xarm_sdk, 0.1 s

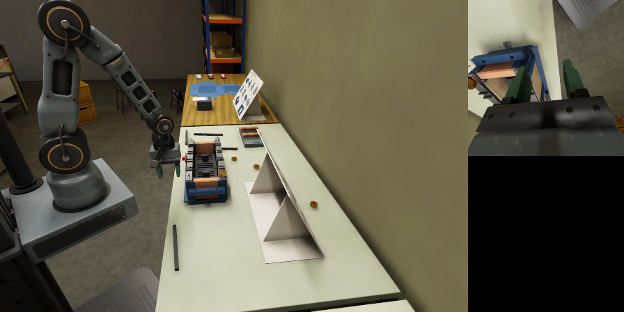R 324 -59 173, 2 -5 -100, -82 57 -4, 52. Base. Camera -10 -753 682, 59 63 -51, 74 -68 2
arm.set_servo_cartesian([324.4, -59.0, 172.8, -177.7, -1.7, -125.0])
arm.set_gripper_position(468)
base.move(0.0, 0.0, 0.0)

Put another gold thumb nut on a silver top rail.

arm.set_servo_cartesian([324.8, -59.4, 172.8, -177.7, -1.7, -125.0])
base.move(50.4, -2.6, -6.3)
